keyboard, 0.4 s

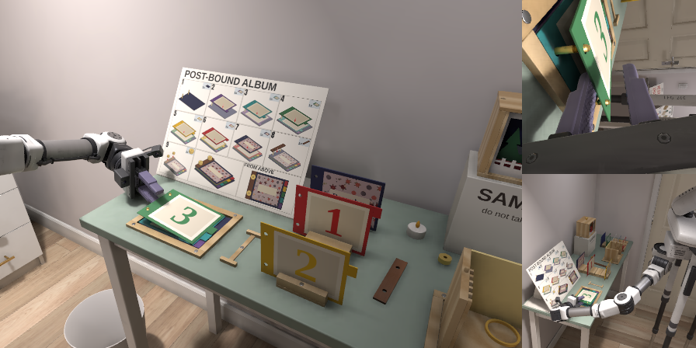R -233 425 666, 69 23 -69, 20 -97 -12, 27. Base. Camera 468, 0 48 88, 100 -1 0

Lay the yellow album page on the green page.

> a14 w8
